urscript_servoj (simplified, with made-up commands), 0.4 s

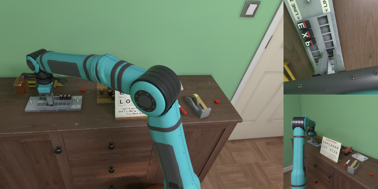R joints -56 18 89 0 73 -40, 496 636 47, 0 0 -100, -99 -11 0, 15. Camera -249 284 745, 76 -9 -64, -4 -99 9
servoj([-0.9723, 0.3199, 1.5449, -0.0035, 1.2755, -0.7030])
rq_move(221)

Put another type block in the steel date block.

servoj([-0.9712, 0.3198, 1.5445, -0.0008, 1.2771, -0.7048])
rq_move(184)
